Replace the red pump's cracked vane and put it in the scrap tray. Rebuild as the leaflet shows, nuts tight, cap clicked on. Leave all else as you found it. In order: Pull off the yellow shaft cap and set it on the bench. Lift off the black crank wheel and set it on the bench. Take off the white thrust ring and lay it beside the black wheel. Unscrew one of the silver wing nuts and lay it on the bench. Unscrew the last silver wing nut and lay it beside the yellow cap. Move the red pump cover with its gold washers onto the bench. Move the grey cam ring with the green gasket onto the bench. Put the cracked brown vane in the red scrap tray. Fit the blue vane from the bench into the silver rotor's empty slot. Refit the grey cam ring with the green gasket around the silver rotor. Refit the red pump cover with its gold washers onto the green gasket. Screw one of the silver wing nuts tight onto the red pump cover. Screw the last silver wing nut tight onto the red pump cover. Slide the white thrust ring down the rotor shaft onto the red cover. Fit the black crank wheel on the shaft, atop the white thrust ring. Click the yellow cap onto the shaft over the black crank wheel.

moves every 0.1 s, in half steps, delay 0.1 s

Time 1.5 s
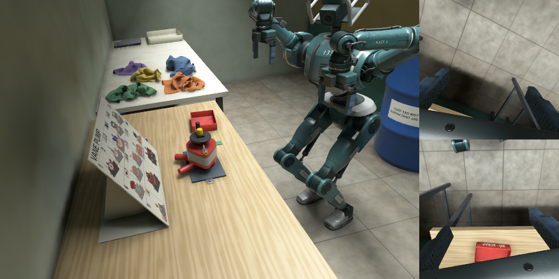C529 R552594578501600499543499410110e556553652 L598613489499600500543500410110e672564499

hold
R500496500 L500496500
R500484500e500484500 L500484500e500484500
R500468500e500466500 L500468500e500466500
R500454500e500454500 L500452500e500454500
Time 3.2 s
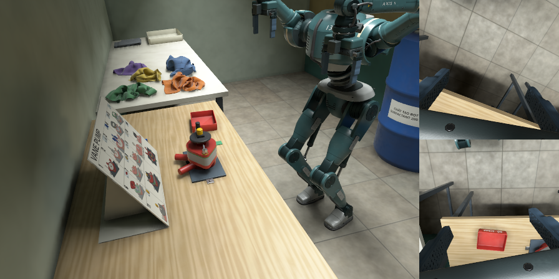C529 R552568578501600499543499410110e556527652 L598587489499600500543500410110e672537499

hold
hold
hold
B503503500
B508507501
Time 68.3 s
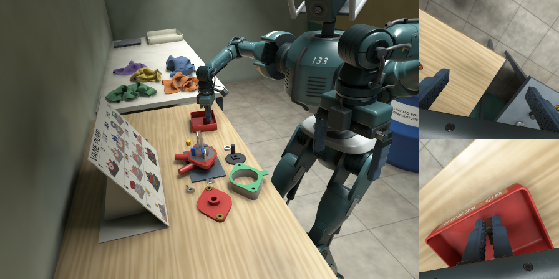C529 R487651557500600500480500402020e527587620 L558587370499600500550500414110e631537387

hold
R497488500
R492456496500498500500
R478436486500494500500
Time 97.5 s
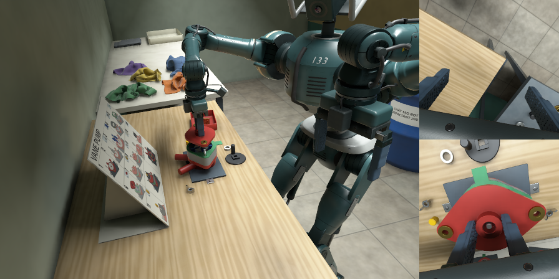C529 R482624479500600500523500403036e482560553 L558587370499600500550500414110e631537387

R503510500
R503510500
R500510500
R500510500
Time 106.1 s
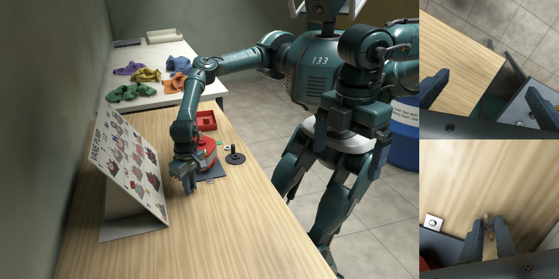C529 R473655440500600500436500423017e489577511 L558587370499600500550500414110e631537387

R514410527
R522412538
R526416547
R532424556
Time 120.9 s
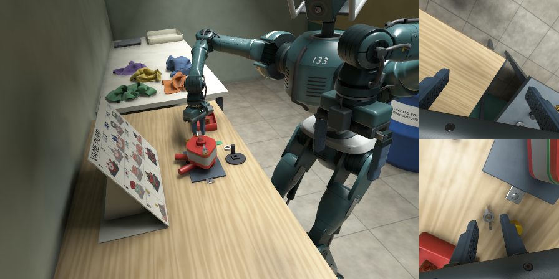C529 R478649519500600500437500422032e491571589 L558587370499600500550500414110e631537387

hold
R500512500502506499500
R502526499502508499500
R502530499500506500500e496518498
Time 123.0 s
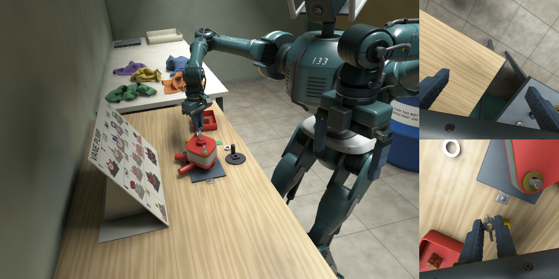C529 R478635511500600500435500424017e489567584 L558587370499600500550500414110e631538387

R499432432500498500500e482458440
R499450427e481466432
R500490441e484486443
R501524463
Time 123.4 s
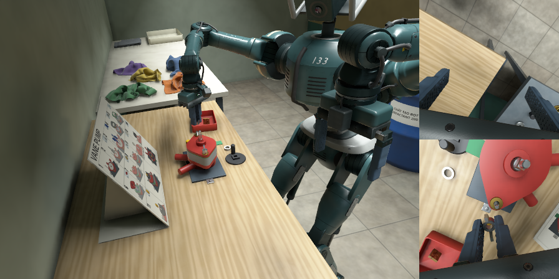C529 R478625497500600501435501424017e485560571 L558587370499600500550500414110e631538387

R500526483
hold
R500502500
hold
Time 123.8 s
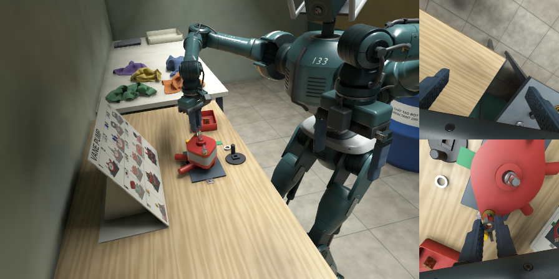C529 R478628495500600500435500424017e484561568 L558587370499600500550500414110e631538387

hold
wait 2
R500502500
R500508500
R500512500
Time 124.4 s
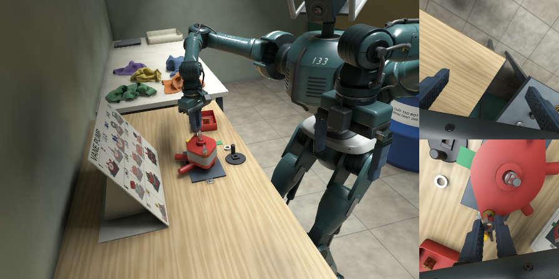C529 R478629495500600500435500424017e484562568 L558587370499600500550500414110e631538387

hold
R500504500498498501500
hold
R500500500500500500500
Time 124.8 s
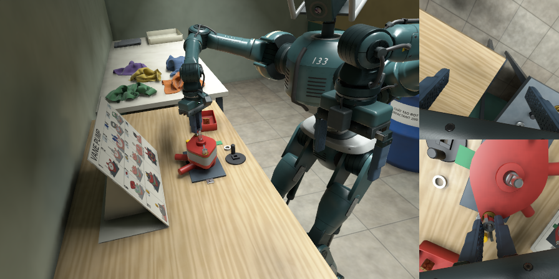C529 R478630495500600500436500423017e484562569 L558587370499600500550500414110e631538387

hold
R499506498
R500512500
R500510500
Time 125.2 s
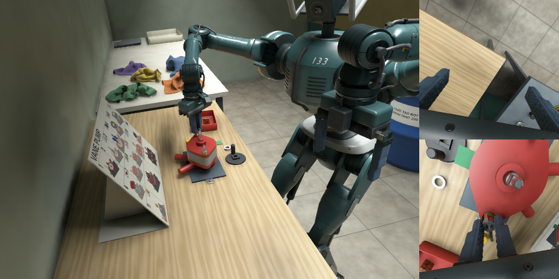C529 R478632495500600500436501423017e484563568 L558587370499600500550500414110e631538387

hold
hold
R498502501500544500500
R498502501500588503500
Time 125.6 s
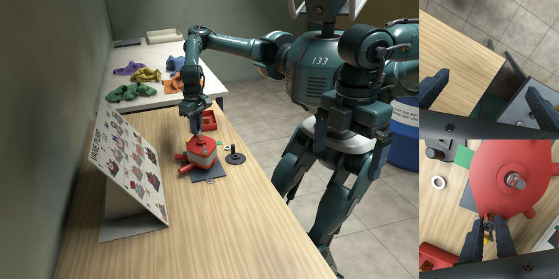C529 R478632495500600500428500431017e484563568 L558587370499600500550500414110e631538387

R498502501500606503500e502488496
R500502500501598502523
R500502500500566500500
hold
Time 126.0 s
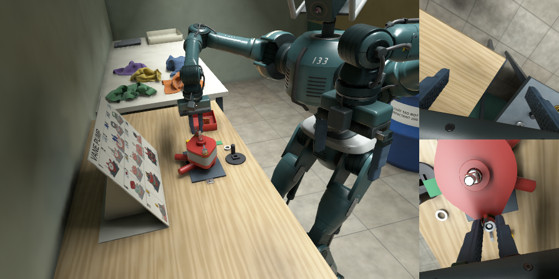C529 R478632495500600500401500489028e484561568 L558587370499600500550500414110e631538387

hold
hold
hold
R500498500
R500486500
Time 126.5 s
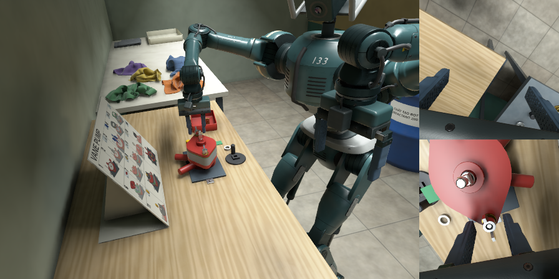C529 R478632495500600500400500491040e484561568 L558587370499600500550500414110e631538387

R498476497
R494482482
R490494468
R477500467
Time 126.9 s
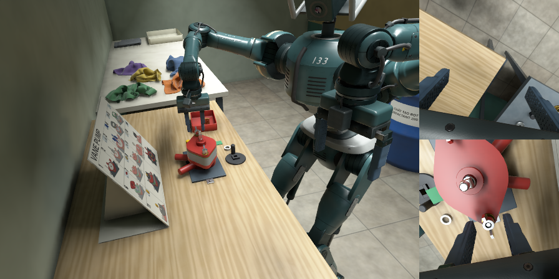C529 R477629491500600500400500491040e483560565 L558587370499600500550500414110e631538387

R464500474
R455502492
R455500512
R466500542
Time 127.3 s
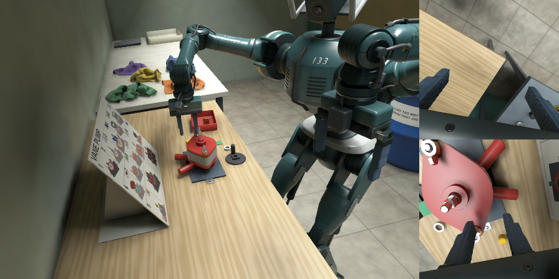C529 R469629489501600500400501491040e483561562 L558587370499600500550500414110e631538387

R486500564e513500557
R513502560
R532502538
R544502510
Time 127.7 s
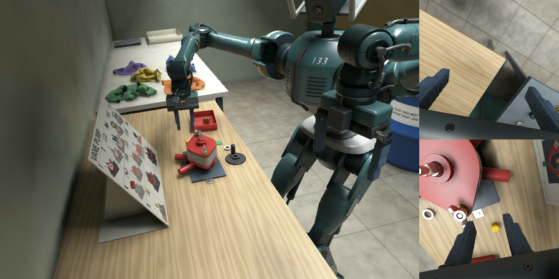C529 R470629500500600500400500491039e485561573 L558587371499600500550500414110e631538387

R545500488
R534500458
R515500438500500500500
R489500439
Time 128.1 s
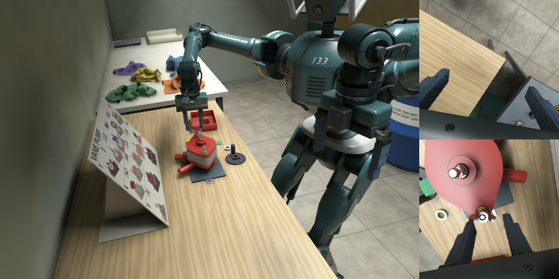C529 R477629493500600500400500491040e484560567 L558586371499600500550500414110e631538387

R468500459
R456502490
R455500512e501500509
R467500543e507502537
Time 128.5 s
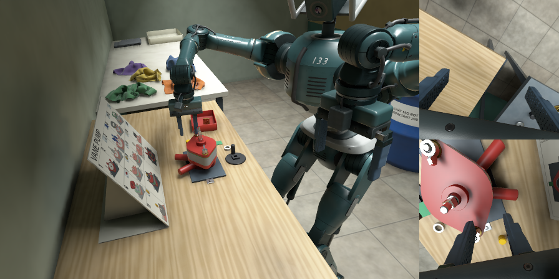C529 R469629489500600500400500491040e483561562 L558587370499600500550500414110e631538387

R486500564e512502555
R513502560
R532502538
R544500510
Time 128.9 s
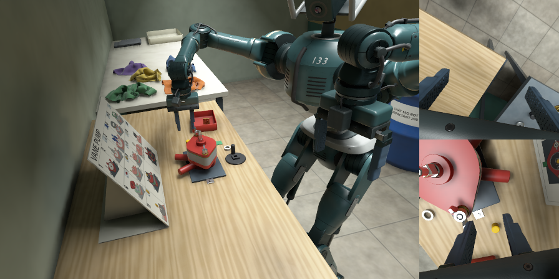C529 R470629499500600499400500491039e485561572 L558587371499600500550500414110e631538387

R545500490
R534500458
R515502438
R490500441
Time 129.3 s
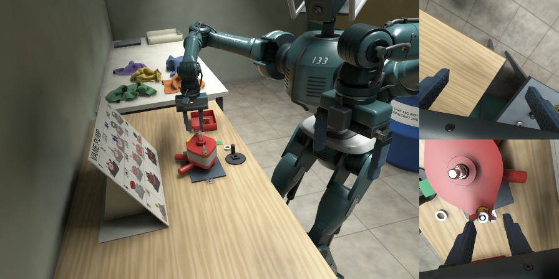C529 R477630493500600500400500491040e484560566 L558586371499600500550500414110e631537387

R468500462
R456500490
R455500512
R466500542
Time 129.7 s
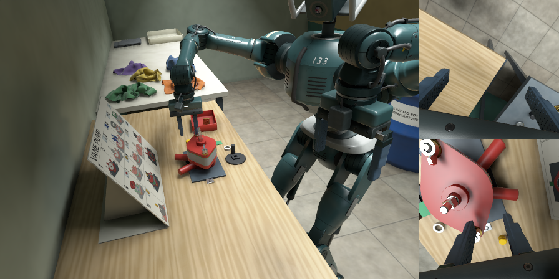C529 R469629489500600500400500491040e483561562 L558587370499600500550500414110e631537387

R485502562e513500557
R513502560
R533500540
R545500512
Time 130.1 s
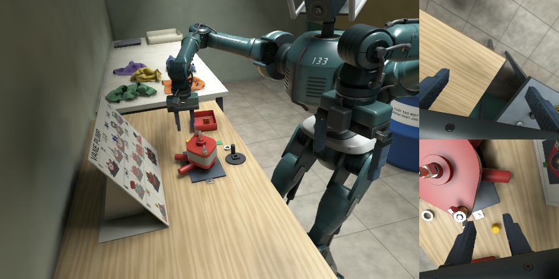C529 R470630499500600499400500491039e485562573 L558587371499600500550500414110e631538387

R544500489
R534502458
R515502438
R490500441
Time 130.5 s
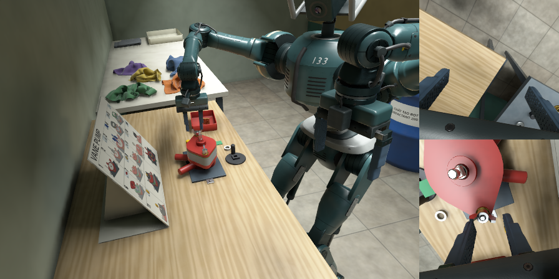C529 R477630493500600501400500491040e484561566 L558586371499600500550500414110e631538387

R467500460
R456500490
R455500512
R466500542e507500537
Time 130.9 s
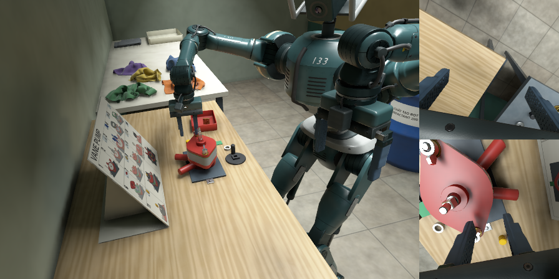C529 R469630489501600500400501491040e482562562 L558587370499600500550500414110e631538387

R485500562
R512500558
R532502538
R545502512
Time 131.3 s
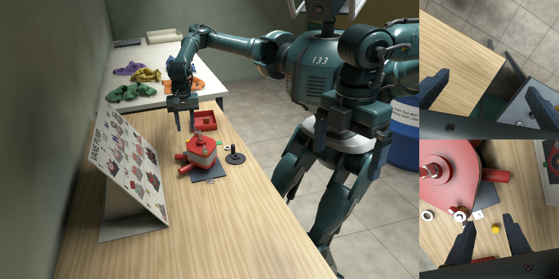C529 R471630500499600499400499491039e485562572 L558587370499600500550500414110e631537387

R546502492
R531500475
R516502467
R511512475
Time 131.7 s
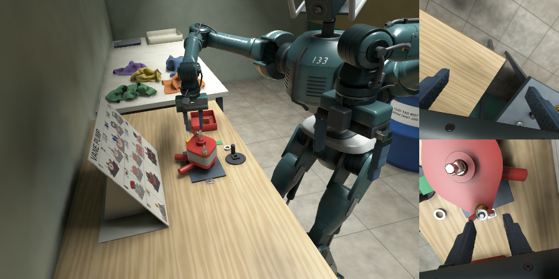C529 R476630496500600500400500491040e484561569 L558587371499600500550500414110e631537387

R512520489
R509518499
hold
hold
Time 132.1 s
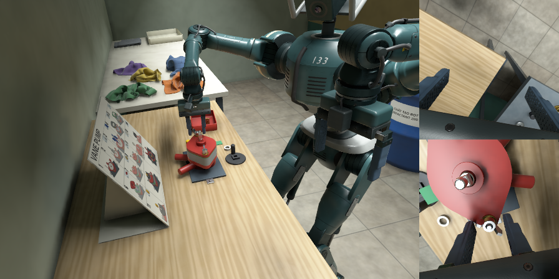C529 R478633495500600500400500491040e484562568 L558587370499600500550500414110e631537387

hold
R500500500500480500500
R500500500500462500469
R500500500500470500500e502496499
hold
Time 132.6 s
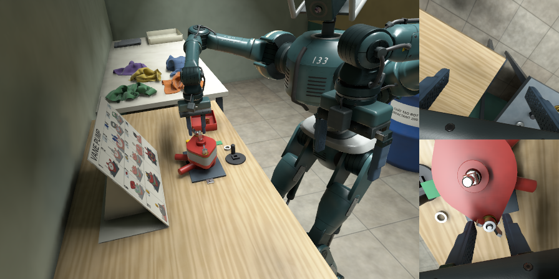C529 R478633495500600500403500475029e484562568 L558587370499600500550500414110e631538387

hold
hold
hold
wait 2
R500500500500516500500
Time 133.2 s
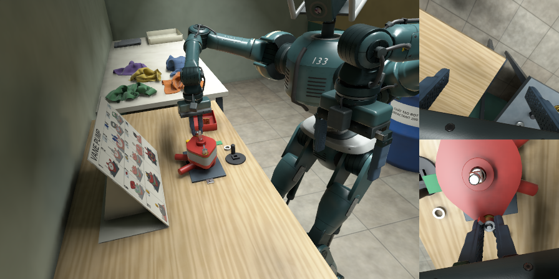C529 R478633495500600500404500473017e484562568 L558587370499600500550500414110e631538387

R500500500500532500500
R500500500500538500500
R500500500500540500500
R500500500500540500500
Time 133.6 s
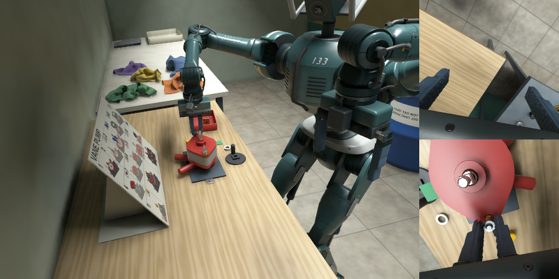C529 R478633495500600500400500493017e484562568 L558587370499600500550500414110e631538387

R500500500500540500500
R500500500500540500500
R500500500500538500500
R500500500500530500500
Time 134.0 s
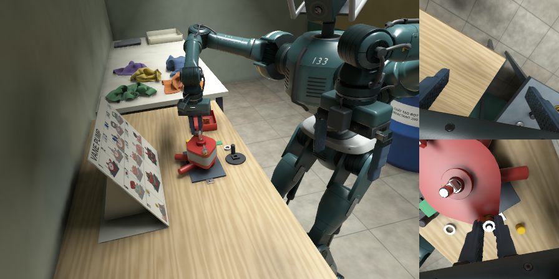C529 R478633495500600500402500520017e484562568 L558587370499600500550500414110e631538387

R500498500500522500500
R500498500500516500500e502490499
R500498500500516500500
R500498500500516500500
